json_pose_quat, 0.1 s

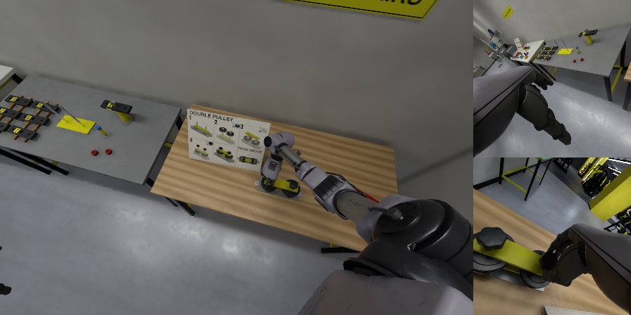R 329 -397 968, 0 -1 -100, -38 93 -1, 33, tips 14 24 124, 23 72 125, 5 70 125, -11 40 65, -27 38 59. L 592 425 1313, 0 0 -100, -100 0 0, 96, tips 15 12 123, 26 -105 124, 5 -106 125, -16 -106 122, -40 -102 103. Base. Camera 205 -43 1883, 32 -30 -90, -69 -73 0
{"right": {"position": [0.329, -0.397, 0.968], "rotation": [0.002, 0.191, -0.981, 0.004], "gripper": 0.033, "thumb": [0.014, 0.024, 0.124], "index": [0.023, 0.072, 0.125], "middle": [0.005, 0.070, 0.125], "ring": [-0.011, 0.040, 0.065], "little": [-0.027, 0.038, 0.059]}, "left": {"position": [0.592, 0.425, 1.313], "rotation": [0.000, -0.707, 0.707, 0.000], "gripper": 0.096, "thumb": [0.015, 0.012, 0.123], "index": [0.026, -0.105, 0.124], "middle": [0.005, -0.106, 0.125], "ring": [-0.016, -0.106, 0.122], "little": [-0.040, -0.102, 0.103]}, "base": [0.000, 0.000, 0.000]}

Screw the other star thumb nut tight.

{"right": {"position": [0.327, -0.397, 0.968], "rotation": [-0.001, -0.064, -0.998, 0.001], "gripper": 0.016, "thumb": [0.019, 0.063, 0.107], "index": [0.021, 0.049, 0.117], "middle": [0.005, 0.051, 0.116], "ring": [-0.011, 0.040, 0.063], "little": [-0.027, 0.038, 0.056]}, "left": {"position": [0.592, 0.425, 1.312]}}
